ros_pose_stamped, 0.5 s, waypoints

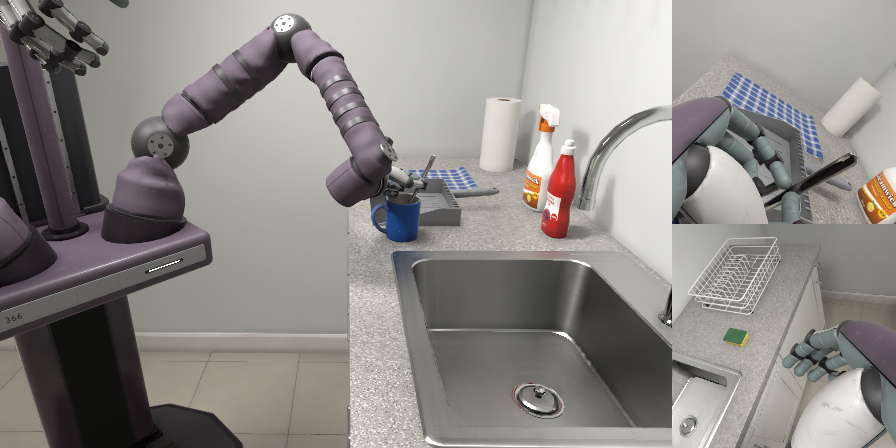R 460 -16 1386, 22 72 -66, 75 -56 -36, 114, tips 15 -24 137, 21 109 141, 4 109 141, -13 110 136, -28 111 118. L 415 639 1044, 40 86 -31, 91 -43 0, 0, tips 18 -30 122, 18 -49 122, 7 -37 68, -9 -35 59, -23 -35 53. Camera 1041 -229 1383, -67 63 -39, 69 72 -1
right_pose: {position: {x: 0.4601, y: -0.0163, z: 1.3857}, orientation: {x: -0.843, y: -0.347, z: -0.260, w: 0.319}}
right_gripper: {position: 0.1142}
right_thumb: {thumb_x: 0.0151, thumb_y: -0.0244, thumb_z: 0.1374}
right_index: {index_x: 0.0211, index_y: 0.1092, index_z: 0.1406}
right_middle: {middle_x: 0.0039, middle_y: 0.1095, middle_z: 0.1405}
right_ring: {ring_x: -0.0125, ring_y: 0.1100, ring_z: 0.1359}
right_little: {little_x: -0.0281, little_y: 0.1111, little_z: 0.1182}
left_pose: {position: {x: 0.4150, y: 0.6395, z: 1.0438}, orientation: {x: -0.684, y: -0.434, z: -0.495, w: 0.315}}
left_gripper: {position: 0.0000}
left_thumb: {thumb_x: 0.0178, thumb_y: -0.0300, thumb_z: 0.1221}
left_index: {index_x: 0.0176, index_y: -0.0490, index_z: 0.1218}
left_middle: {middle_x: 0.0070, middle_y: -0.0369, middle_z: 0.0678}
left_ring: {ring_x: -0.0086, ring_y: -0.0354, ring_z: 0.0593}
left_little: {little_x: -0.0232, little_y: -0.0349, little_z: 0.0530}

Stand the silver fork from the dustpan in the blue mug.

right_pose: {position: {x: 0.4602, y: -0.0165, z: 1.3857}, orientation: {x: -0.843, y: -0.347, z: -0.260, w: 0.319}}
left_pose: {position: {x: 0.4151, y: 0.6395, z: 1.0440}, orientation: {x: -0.683, y: -0.434, z: -0.496, w: 0.315}}
left_gripper: {position: 0.0094}
left_thumb: {thumb_x: 0.0165, thumb_y: -0.0235, thumb_z: 0.1218}
left_index: {index_x: 0.0159, index_y: -0.0604, index_z: 0.1227}
left_middle: {middle_x: 0.0070, middle_y: -0.0349, middle_z: 0.0781}
left_ring: {ring_x: -0.0086, ring_y: -0.0321, ring_z: 0.0679}
left_little: {little_x: -0.0229, little_y: -0.0327, little_z: 0.0613}
